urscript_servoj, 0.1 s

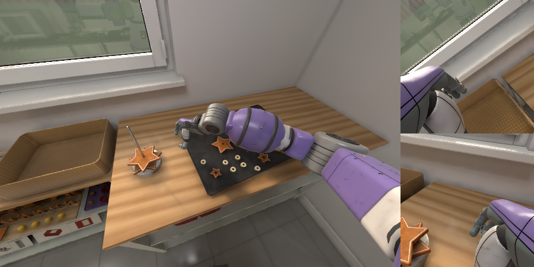R joints 76 33 -71 104 46 -53 64, 502 36 91, -11 45 -89, 97 25 0, 34, tips 16 13 112, 15 81 113, 6 44 74, -10 40 66. L joints 91 87 -41 105 80 -86 26, 441 447 345, 0 -1 -100, -99 -17 0, 96, tips 15 12 123, 21 -106 124, 4 -106 125, -13 -107 122. Torso joints 478. Base. Camera 141 -10 509, 68 -9 -73, -13 -99 0
servoj([1.3203, 0.5811, -1.2315, 1.8238, 0.8021, -0.9312, 1.1240]) # right
rq_move(164) # right
set_thumb([0.016, 0.013, 0.112]) # right
set_index([0.015, 0.081, 0.113]) # right
set_middle([0.006, 0.044, 0.074]) # right
set_ring([-0.010, 0.040, 0.066]) # right
servoj([1.5827, 1.5117, -0.7131, 1.8330, 1.3988, -1.5002, 0.4525]) # left
rq_move(0) # left
set_thumb([0.015, 0.012, 0.123]) # left
set_index([0.021, -0.106, 0.124]) # left
set_middle([0.004, -0.106, 0.125]) # left
set_ring([-0.013, -0.107, 0.122]) # left
set_torso([0.478])
set_base([0.000, 0.000, 0.0000])

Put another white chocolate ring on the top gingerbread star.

servoj([1.2674, 0.7035, -1.1881, 1.9264, 0.7117, -0.9767, 1.2610]) # right
rq_move(194) # right
set_thumb([0.016, 0.019, 0.107]) # right
set_index([0.016, 0.076, 0.110]) # right
servoj([1.5839, 1.5107, -0.7122, 1.8328, 1.3977, -1.5024, 0.4522]) # left
set_base([0.000, 0.000, 0.0001])
